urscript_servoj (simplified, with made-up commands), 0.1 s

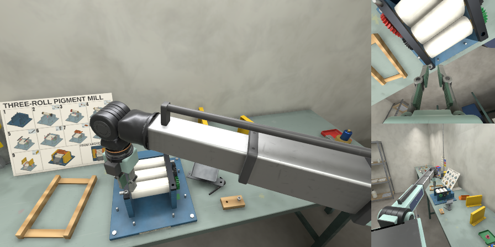R joints 31 93 174 174 0 -92 91, 748 -410 167, 1 0 -100, -85 52 -1, 21. Torso joints 715. Base. Camera 666 -21 648, -19 -79 -58, -98 22 1
servoj([0.5331, 1.6204, 0.174, 0.174, 0.0050, -1.6143, 1.5875])
rq_move(200)
set_torso([0.715])
set_base([0.000, 0.000, 0.0000])

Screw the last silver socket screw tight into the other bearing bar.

servoj([0.5622, 1.6430, 0.152, 0.152, 0.0065, -1.6385, 1.2968])
set_base([0.000, 0.000, -0.0001])
